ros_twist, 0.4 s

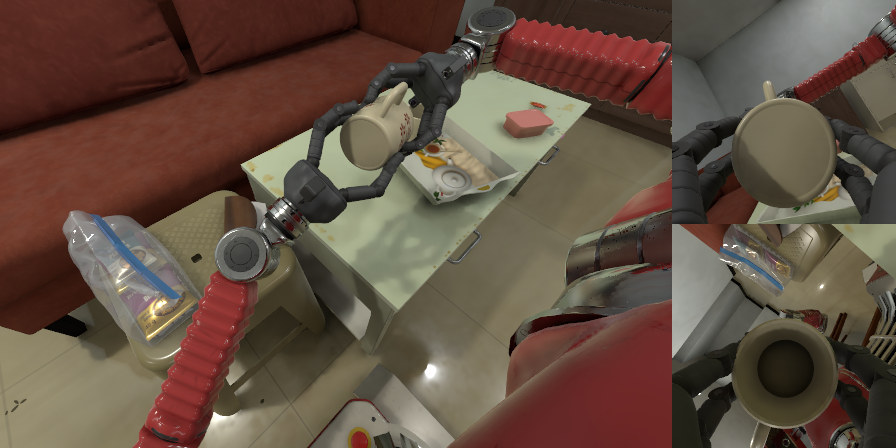R 477 -366 689, 7 95 -29, -79 -13 -59, 72, tips 19 -43 146, 18 45 147, -18 44 147, -18 -43 147. L 465 -315 693, -2 -94 34, -84 -17 -52, 77, tips 18 47 147, 18 -46 147, -18 -46 147, -18 48 146. Camera 254 -51 926, 45 -42 -79, -68 -73 0

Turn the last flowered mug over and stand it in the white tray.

right_twist: {linear: {x: 0.003, y: -0.072, z: 0.002}, angular: {x: -0.21, y: -0.04, z: -0.02}}
right_gripper: {position: 0.057}
right_thumb: {thumb_x: 0.000, thumb_y: 0.000, thumb_z: 0.000}
right_index: {index_x: 0.000, index_y: 0.000, index_z: 0.000}
right_middle: {middle_x: 0.000, middle_y: 0.000, middle_z: 0.000}
right_ring: {ring_x: 0.000, ring_y: 0.000, ring_z: 0.000}
left_twist: {linear: {x: -0.011, y: 0.083, z: 0.001}, angular: {x: 0.11, y: 0.06, z: 0.02}}
left_gripper: {position: 0.103}
left_thumb: {thumb_x: 0.000, thumb_y: 0.027, thumb_z: 0.000}
left_index: {index_x: 0.000, index_y: -0.032, index_z: 0.000}
left_middle: {middle_x: 0.000, middle_y: -0.029, middle_z: 0.000}
left_ring: {ring_x: 0.000, ring_y: 0.028, ring_z: 0.000}
